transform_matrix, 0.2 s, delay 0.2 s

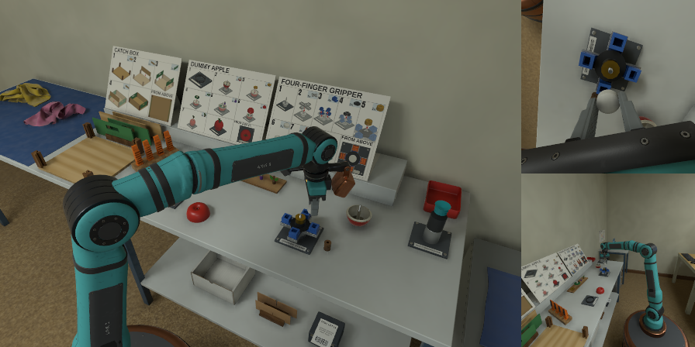R 582 461 138, 1 0 -100, -17 98 0, 32. Base. Camera 563 -353 891, -13 78 -61, 99 15 -3
matrix: -0.985 -0.173 0.012 0.582 -0.173 0.985 -0.002 0.461 -0.012 -0.004 -1.000 0.138; gripper: 0.032
base: 0.000 0.000 0.000

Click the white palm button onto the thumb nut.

matrix: -0.985 -0.173 0.005 0.545 -0.173 0.985 -0.001 0.467 -0.005 -0.002 -1.000 0.119; gripper: 0.000
